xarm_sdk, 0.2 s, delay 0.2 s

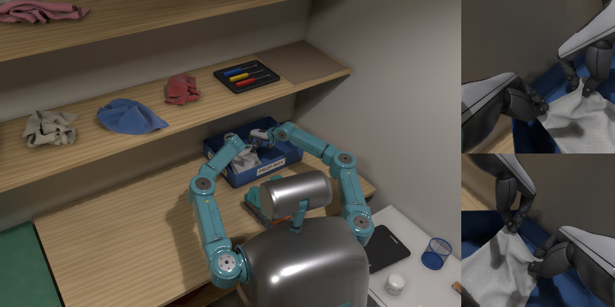R 767 -119 85, 14 25 -96, 89 39 24, 0, tips 16 37 125, 22 49 125, 3 47 125. L 764 -28 102, 24 -20 -95, -97 -1 -24, 0, tips 14 -45 123, 24 -45 124, 3 -52 126. Base. Camera -567 525 1311, 70 -29 -65, -35 -94 4
right.set_servo_cartesian([766.9, -118.9, 85.1, 166.1, -9.8, 116.0])
right.set_gripper_position(0)
right.move_thumb(15.6, 36.8, 125.0)
right.move_index(21.6, 48.9, 125.2)
right.move_middle(2.9, 46.5, 125.3)
left.set_servo_cartesian([763.5, -28.5, 102.1, -165.9, -11.2, -92.4])
left.set_gripper_position(0)
left.move_thumb(13.7, -44.9, 123.4)
left.move_index(23.9, -45.0, 123.8)
left.move_middle(3.2, -51.5, 125.9)
base.move(0.0, 0.0, 0.0)

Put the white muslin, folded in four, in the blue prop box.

right.set_servo_cartesian([776.3, -116.7, 73.8, 165.5, -9.5, 116.0])
right.move_thumb(19.5, 74.2, 105.8)
right.move_index(17.5, 24.0, 111.6)
right.move_middle(5.8, 34.8, 117.9)
left.set_servo_cartesian([775.9, -26.1, 88.5, -165.4, -11.2, -92.5])
left.move_thumb(16.9, -58.4, 117.9)
left.move_index(20.0, -36.8, 119.5)
left.move_middle(4.2, -45.1, 122.8)
base.move(0.0, 0.1, 0.0)
